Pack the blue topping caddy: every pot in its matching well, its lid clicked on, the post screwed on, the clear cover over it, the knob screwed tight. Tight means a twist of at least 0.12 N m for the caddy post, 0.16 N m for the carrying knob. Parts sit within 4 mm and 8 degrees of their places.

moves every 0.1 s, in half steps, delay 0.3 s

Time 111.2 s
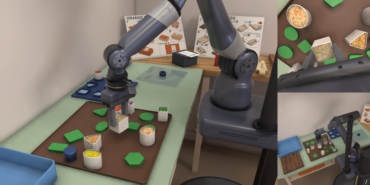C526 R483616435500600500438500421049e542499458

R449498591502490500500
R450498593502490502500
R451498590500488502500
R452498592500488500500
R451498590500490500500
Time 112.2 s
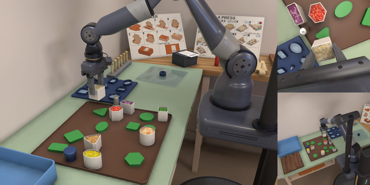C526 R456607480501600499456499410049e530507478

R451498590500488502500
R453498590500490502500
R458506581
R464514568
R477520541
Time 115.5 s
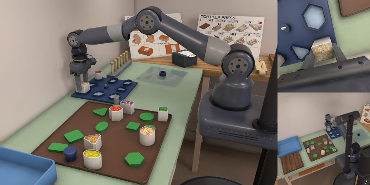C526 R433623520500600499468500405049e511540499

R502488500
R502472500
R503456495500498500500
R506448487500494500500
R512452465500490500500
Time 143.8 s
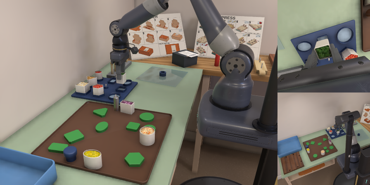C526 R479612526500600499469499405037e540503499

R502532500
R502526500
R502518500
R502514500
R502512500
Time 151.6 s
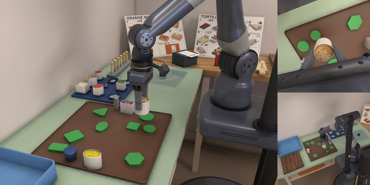C526 R502601441501600499469500405051e562488464

R461500597
R461500597
R459500597
R460498595
R460498595
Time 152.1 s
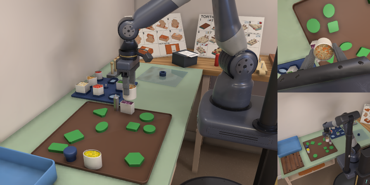C526 R491600464501600499469499405051e557490473

R461500597
R462508592
R464518584
R473534564
R485548541
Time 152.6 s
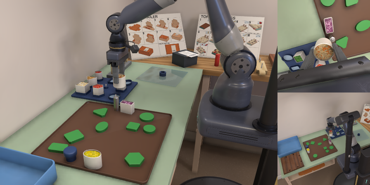C526 R479600492501600499469499405051e548494483

R495544519
R499530506
R502514500
hold
hold
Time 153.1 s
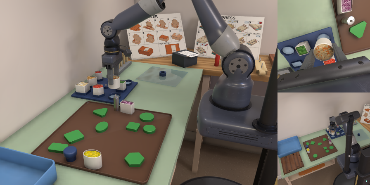C526 R472610507501600499469500405051e538502490

R502498500
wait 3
R504498499
hold
R502498500
hold
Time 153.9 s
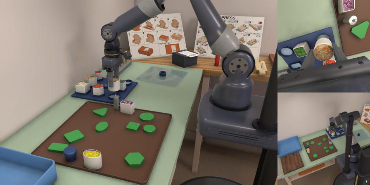C526 R472612507501600499469500405051e537503491

hold
R502512500
R500524502
R500532502
R500530502
R502526500
R502518500
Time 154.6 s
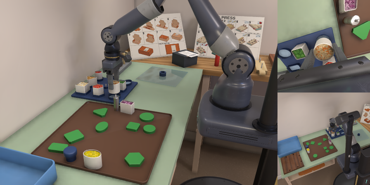C526 R472616507501600499469500405051e536504491

R502514500
R502512502
R502508500
hold
R502500500
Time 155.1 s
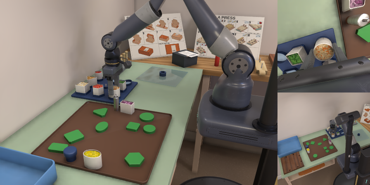C526 R472622507501600500469500405051e533507492

hold
R502500500500500500510
hold
hold
hold
R502496502
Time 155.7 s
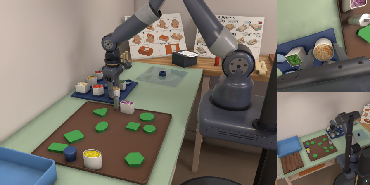C526 R472623507501600500469500405061e532507492

R502482502
R502464500
R505444493500502500500
R511434484500506500500
R525442459500508500500
R538460432500508500487
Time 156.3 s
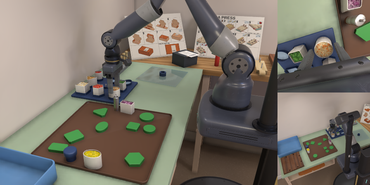C526 R472618507501600500468500405061e534506491

R547480414500508500500
R551496409500508500500
R548512416498506500500
R540524430498504500500
R526530455
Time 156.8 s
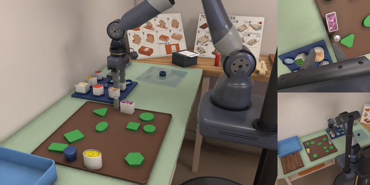C526 R479607493501600500462500407051e545496483

R512528479
R505518495
hold
hold
R500498502
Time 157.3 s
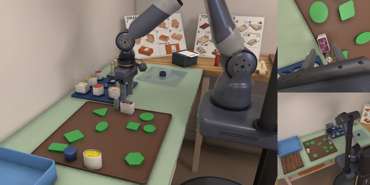C526 R488614478500600500459500409048e548494477

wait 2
R502512502
R500524502
R500538502
R500542500
R502534500
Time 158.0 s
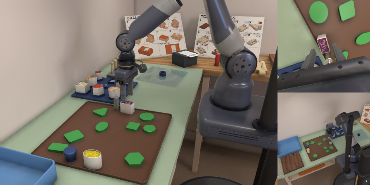C526 R488615478500600500459500409048e546495477

R502522500
R502510502
hold
hold
R502500500500500500468
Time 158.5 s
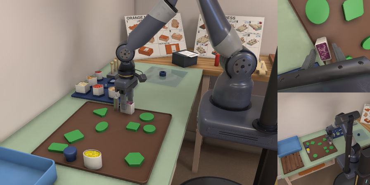C526 R488624478501600500459500409048e540499477

hold
hold
R500498502
hold
hold
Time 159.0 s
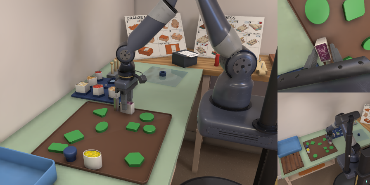C526 R488625478501600500459500409033e540499477

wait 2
R502484502
R502464502
R502440500
R502424500
R502420502500504500500
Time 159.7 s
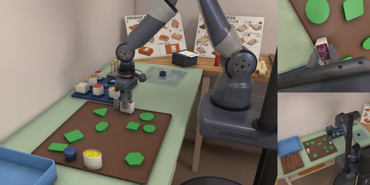C526 R488623478501600500459500409029e541499477

R501426506500510500500
R494442525500522500500
R487460549500534500500
R481478575500548500500
R476492590500556500500
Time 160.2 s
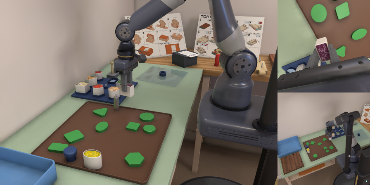C526 R488603479500600500454500411029e553491477

R474498600500562500500
R472500603500562500500
R472500601500562500500
R473502598502560500500
R474502600502560500500
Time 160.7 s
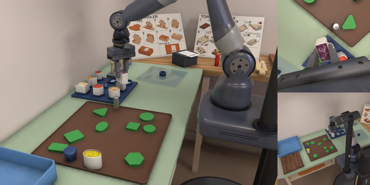C526 R481599501500600499417500445029e551493485

R474500600500560502500
R472500601500562502500
R474502600502560500500
R475508596502546500500
R475518588500532502500
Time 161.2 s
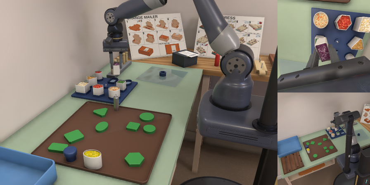C526 R473600528500600499400500500029e542501497

R482536568500518502500
R490550545
R495544519
R501532504
R502516498
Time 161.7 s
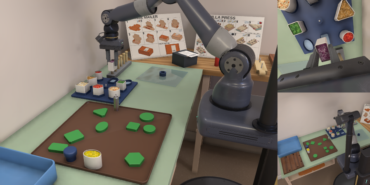C526 R466607551500600499405500532029e534514511

hold
hold
hold
R502510500
R502524500
R502530500
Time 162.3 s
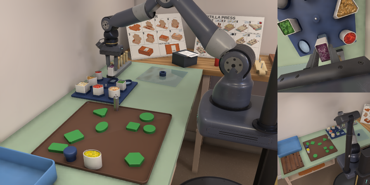C526 R465613553500600499405500532029e531517513

R502528500
R502524500
R502520500
R502514500
R502512500
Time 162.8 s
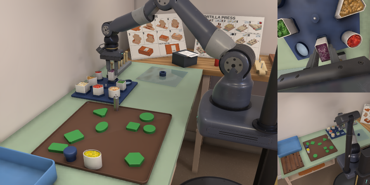C526 R466620553500600499405500532029e530520514

R502508500
hold
hold
R502500500500500500510
hold
